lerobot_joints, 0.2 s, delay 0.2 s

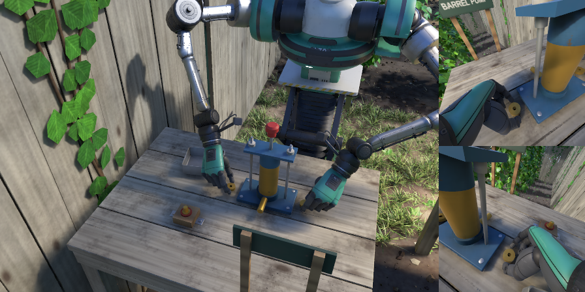R joints -67 136 26 102 -31 -9 171, 504 -178 18, -6 41 -91, 99 14 0, 21, tips 15 22 124, 15 72 125, 6 44 70, -10 41 61, -22 40 55. L joints 61 48 -85 103 -140 36 -108, 498 60 17, -7 -42 -90, -99 14 2, 20, tips 15 -22 124, 15 -71 125, 6 -44 70, -10 -40 62, -22 -40 56. Torso joints 268. Base. Camera 1279 115 833, -72 -30 -62, -36 93 -3
{"right_j1.pos": -66.6, "right_j2.pos": 136.1, "right_j3.pos": 25.8, "right_j4.pos": 101.7, "right_j5.pos": -30.7, "right_j6.pos": -9.2, "right_j7.pos": 171.3, "right_grip.pos": 22, "right_thumb_x.pos": 14.8, "right_thumb_y.pos": 21.6, "right_thumb_z.pos": 124.3, "right_index_x.pos": 15.0, "right_index_y.pos": 71.5, "right_index_z.pos": 125.5, "right_middle_x.pos": 6.5, "right_middle_y.pos": 43.7, "right_middle_z.pos": 69.9, "right_ring_x.pos": -10.2, "right_ring_y.pos": 40.9, "right_ring_z.pos": 60.7, "right_little_x.pos": -21.6, "right_little_y.pos": 39.8, "right_little_z.pos": 55.1, "left_j1.pos": 61.2, "left_j2.pos": 48.3, "left_j3.pos": -85.1, "left_j4.pos": 102.8, "left_j5.pos": -140.2, "left_j6.pos": 35.7, "left_j7.pos": -108.1, "left_grip.pos": 21, "left_thumb_x.pos": 14.9, "left_thumb_y.pos": -22.3, "left_thumb_z.pos": 124.0, "left_index_x.pos": 15.3, "left_index_y.pos": -71.5, "left_index_z.pos": 125.1, "left_middle_x.pos": 6.3, "left_middle_y.pos": -43.6, "left_middle_z.pos": 69.8, "left_ring_x.pos": -9.9, "left_ring_y.pos": -40.0, "left_ring_z.pos": 62.3, "left_little_x.pos": -21.6, "left_little_y.pos": -40.1, "left_little_z.pos": 55.6, "t1.pos": 267.9, "forward.pos": 0.0, "left.pos": 0.0, "turn_left.pos": 0.0}

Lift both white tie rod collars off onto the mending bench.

{"right_j1.pos": -61.3, "right_j2.pos": 134.7, "right_j3.pos": 24.6, "right_j4.pos": 104.7, "right_j5.pos": -18.0, "right_j6.pos": -7.2, "right_j7.pos": 159.3, "right_grip.pos": 22, "right_thumb_x.pos": 14.6, "right_thumb_y.pos": 22.0, "right_thumb_z.pos": 124.3, "right_index_x.pos": 15.0, "right_index_y.pos": 71.2, "right_index_z.pos": 125.5, "right_middle_x.pos": 6.5, "right_middle_y.pos": 43.6, "right_middle_z.pos": 73.6, "right_ring_x.pos": -10.2, "right_ring_y.pos": 39.7, "right_ring_z.pos": 64.7, "right_little_x.pos": -21.2, "right_little_y.pos": 38.8, "right_little_z.pos": 59.1, "left_j1.pos": 63.7, "left_j2.pos": 50.0, "left_j3.pos": -84.3, "left_j4.pos": 106.2, "left_j5.pos": -137.2, "left_j6.pos": 38.6, "left_j7.pos": -108.8, "left_grip.pos": 21, "left_thumb_x.pos": 15.0, "left_thumb_y.pos": -22.0, "left_thumb_z.pos": 124.1, "left_index_x.pos": 15.3, "left_index_y.pos": -71.5, "left_index_z.pos": 125.0, "left_middle_x.pos": 6.3, "left_middle_y.pos": -43.7, "left_middle_z.pos": 73.5, "left_ring_x.pos": -10.1, "left_ring_y.pos": -40.2, "left_ring_z.pos": 65.4, "left_little_x.pos": -21.3, "left_little_y.pos": -39.1, "left_little_z.pos": 59.7, "t1.pos": 268.2, "forward.pos": -0.1, "left.pos": 0.0, "turn_left.pos": 0.0}
